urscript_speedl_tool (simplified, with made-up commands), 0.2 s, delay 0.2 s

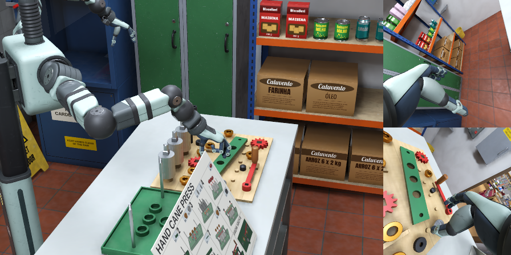R 48 904 1515, 0 100 0, 99 0 12, 56, tips 13 5 105, 20 73 105, 5 74 105, -8 34 55. L -313 767 2249, 0 100 0, -87 0 -50, 81, tips 13 10 103, 18 -89 104, 3 -89 105, -11 -90 102. Base. Camera 1013, -1 47 88, 100 3 0

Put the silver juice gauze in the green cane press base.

right: speedl(in_tool([-0.072, 0.012, 0.068, -0.02, 0.01, 0.06]), a=5)
right: rq_move(75)
right: set_thumb([0.000, 0.000, 0.000])
right: set_index([0.000, 0.000, 0.000])
right: set_middle([0.000, 0.000, 0.000])
right: set_ring([0.000, 0.000, 0.000])
left: speedl(in_tool([0.002, 0.001, -0.001, 0.00, 0.00, 0.00]), a=5)
left: rq_move(0)
left: set_thumb([0.000, 0.000, 0.000])
left: set_index([0.000, 0.000, 0.000])
left: set_middle([0.000, 0.000, 0.000])
left: set_ring([0.000, 0.000, 0.000])
set_base([0.000, 0.000, 0.00])
